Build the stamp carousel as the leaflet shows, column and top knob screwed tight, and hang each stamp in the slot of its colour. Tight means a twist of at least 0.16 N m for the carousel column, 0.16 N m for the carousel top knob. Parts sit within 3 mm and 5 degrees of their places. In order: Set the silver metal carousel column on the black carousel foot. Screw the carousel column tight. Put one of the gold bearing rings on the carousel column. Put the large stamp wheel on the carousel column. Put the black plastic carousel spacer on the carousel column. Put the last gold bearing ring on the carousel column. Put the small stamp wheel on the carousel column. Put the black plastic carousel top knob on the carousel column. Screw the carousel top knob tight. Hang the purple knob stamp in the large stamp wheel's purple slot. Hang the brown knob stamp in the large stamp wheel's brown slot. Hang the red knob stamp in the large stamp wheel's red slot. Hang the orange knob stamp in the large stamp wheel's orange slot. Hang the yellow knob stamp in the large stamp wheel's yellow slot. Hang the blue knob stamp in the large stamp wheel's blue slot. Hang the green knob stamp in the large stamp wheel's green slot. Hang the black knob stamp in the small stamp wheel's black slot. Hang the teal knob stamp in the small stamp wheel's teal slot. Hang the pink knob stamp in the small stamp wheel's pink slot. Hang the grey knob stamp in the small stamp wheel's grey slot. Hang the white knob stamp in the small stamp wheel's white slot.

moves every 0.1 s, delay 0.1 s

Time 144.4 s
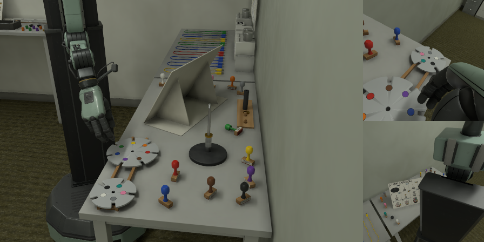C528 R433655523529594517496518402054t520519649i531592650m508593650r487548580e385604625

R499502500505524503500t500501500i500499500m500499500r499500500
R499503501505525503500i500501500m500499500r500500501
R498504501506527503500r500500501
R498504501507529502500
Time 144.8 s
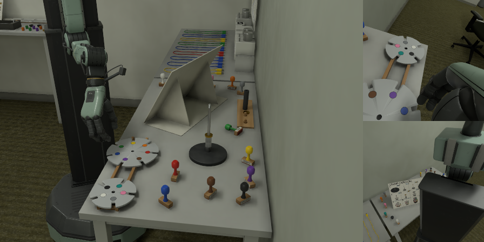C528 R433656523530595512460523411047t520523649i531589650m508591650r486548579e386604622

R498503500507530501500
R498504500508531501500
R498504500508532500500
R498504501508533499500
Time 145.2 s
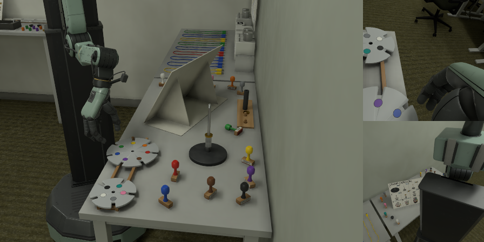C528 R432657523533594507425530441049t519522649i531590650m508591650r487548580e390604615

R498504501508534498500
R498504501508532497500
R498503501507528496500
R498503501505521496500
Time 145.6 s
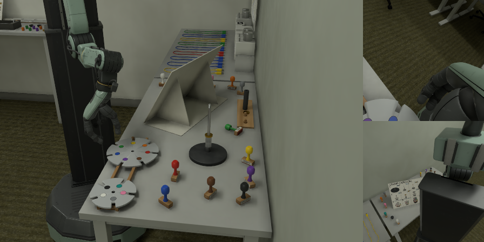C528 R431659523537593499408537489049t519522649i531590650m508591650r487548580e395602606

R498502500503515498500
R499501501502508499500
hold
hold
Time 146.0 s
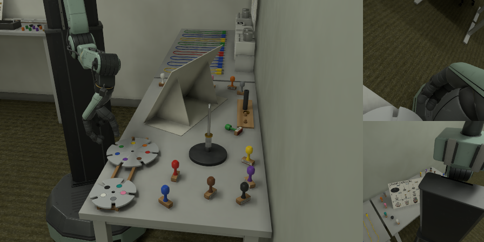C528 R431660523540591494410541513049t519522649i531590650m508591650r487548580e396602603

hold
R503515500500499500500
R505530500
R506529500
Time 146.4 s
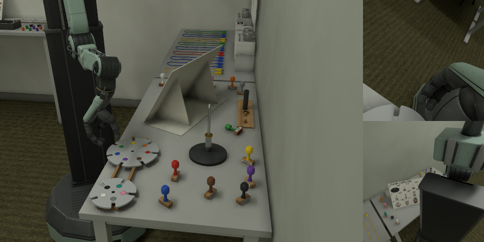C528 R431665524540591495409541513049t520522649i531590650m508591650r487548580e396602603

R506521499
R505512499
R505505499
R504501500499500498500
